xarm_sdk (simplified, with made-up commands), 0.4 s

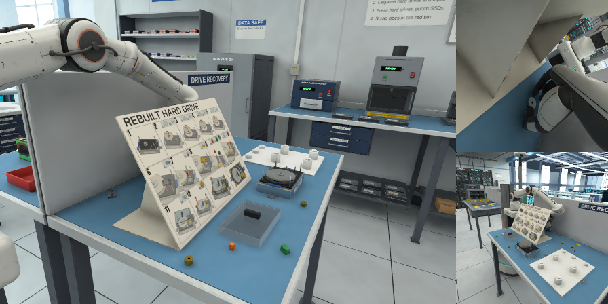R 644 27 -5, -11 22 -97, -93 -36 2, 21, tips 24 37 154, 24 96 156, 9 62 105, -14 57 93, -30 56 84. Base. Camera 26 -542 369, 84 44 -31, 47 -88 4
arm.set_servo_cartesian([644.2, 27.2, -4.9, 178.8, 14.2, -69.4])
arm.set_gripper_position(128)
arm.move_thumb(24.0, 37.1, 154.2)
arm.move_index(24.0, 95.9, 156.3)
arm.move_middle(8.9, 62.1, 104.6)
arm.move_ring(-14.0, 57.2, 93.4)
arm.move_little(-30.1, 55.6, 83.9)
base.move(0.0, 0.0, 0.0)

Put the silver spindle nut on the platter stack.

arm.set_servo_cartesian([644.4, 28.9, -6.1, 179.0, 13.8, -69.4])
arm.set_gripper_position(123)
arm.move_thumb(24.0, 37.1, 155.2)
arm.move_middle(8.9, 62.1, 105.6)
arm.move_ring(-14.0, 57.2, 94.4)
arm.move_little(-30.1, 55.6, 84.9)
base.move(0.1, 0.1, 0.0)
